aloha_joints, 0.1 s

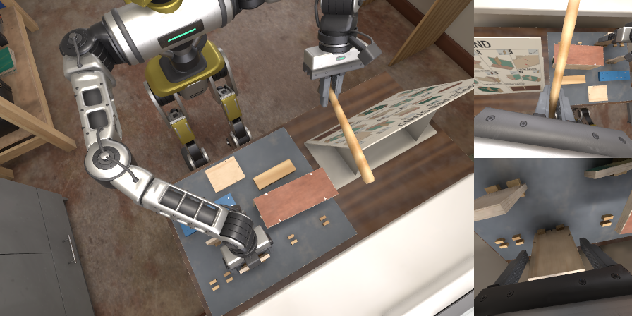R joints 87 12 -103 52 -98 63 -136, 647 -99 89, 34 0 -94, -1 100 0, 99. L joints 109 63 -81 121 -87 90 44, 424 225 315, 41 -10 -91, -25 -97 -1, 12. Torso joints 386. Base. Camera 621 -86 806, -33 11 -94, 47 88 -6
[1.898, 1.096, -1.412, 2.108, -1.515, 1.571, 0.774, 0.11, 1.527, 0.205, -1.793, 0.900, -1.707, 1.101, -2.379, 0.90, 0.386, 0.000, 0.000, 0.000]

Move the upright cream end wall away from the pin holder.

[1.899, 1.096, -1.411, 2.108, -1.514, 1.572, 0.774, 0.00, 1.527, 0.205, -1.793, 0.900, -1.707, 1.102, -2.380, 0.55, 0.386, 0.000, 0.000, 0.000]
